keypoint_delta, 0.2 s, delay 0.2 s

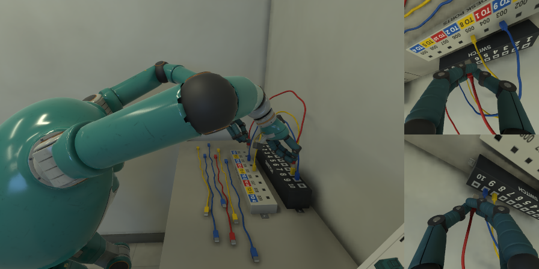R 271 297 626, 59 81 7, -46 26 85, 0, tips 0 -9 144, 12 -2 142, -12 14 147. L 160 297 790, 61 79 -8, 38 -20 90, 0, tips 0 9 144, 12 2 142, -12 -14 147. Base. Camera 479, 0 33 94, 100 1 0

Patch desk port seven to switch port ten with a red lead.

R534550503505495502507494503t500511495i500498499m500479490 L500500500500500500500500500t500491496i500501499m500519492 B500500500
